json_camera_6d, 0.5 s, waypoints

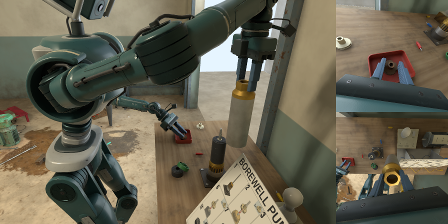R 206 -75 576, -1 90 43, 31 41 -85, 40. L 79 117 1152, 74 67 -6, -42 39 -82, 34. Base. Camera 633, 1 -90 -44
{"right": {"position": [0.206, -0.075, 0.576], "rotation": [0.950, -0.127, 0.285, 0.312, 0.414, -0.855], "gripper": 0.040}, "left": {"position": [0.079, 0.117, 1.152], "rotation": [0.530, -0.633, -0.564, -0.416, 0.386, -0.824], "gripper": 0.034}, "base": [0.000, 0.000, 0.000]}

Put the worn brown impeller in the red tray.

{"right": {"position": [0.206, -0.078, 0.575], "rotation": [0.950, -0.128, 0.285, 0.312, 0.414, -0.855], "gripper": 0.000}, "left": {"position": [0.075, 0.087, 1.140], "rotation": [0.531, -0.633, -0.564, -0.416, 0.385, -0.824], "gripper": 0.056}, "base": [0.000, 0.000, -0.001]}
